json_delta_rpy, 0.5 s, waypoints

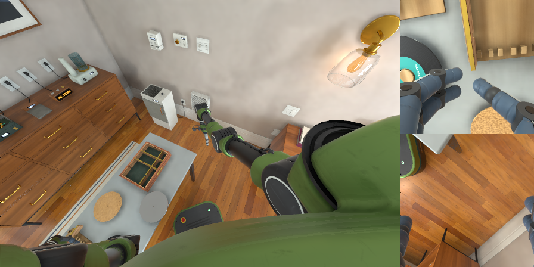R 600 -220 146, 0 0 -100, 100 0 0, 126, tips 0 -75 146, 12 74 147, -12 74 147. L 196 616 110, -14 -9 -99, 84 52 -17, 12, tips 0 15 145, 12 -14 146, -12 -14 147. Base. Camera 101 -21 1010, 51 -17 -84, -32 -95 0

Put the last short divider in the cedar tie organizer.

{"right": {"position": {"x": -0.1, "y": 0.2, "z": 0.2}}, "left": {"position": {"x": -67.8, "y": 70.8, "z": -14.8}, "rotation": {"roll": -0.1, "pitch": 0.7, "yaw": 13.9}, "thumb": {"thumb_x": 0.0, "thumb_y": 0.1, "thumb_z": 0.0}, "index": {"index_x": 0.0, "index_y": -0.1, "index_z": 0.0}, "middle": {"middle_x": 0.0, "middle_y": 0.5, "middle_z": -0.5}}, "base": {"forward": 0.0, "left": 0.1, "turn_left": 0.0}}
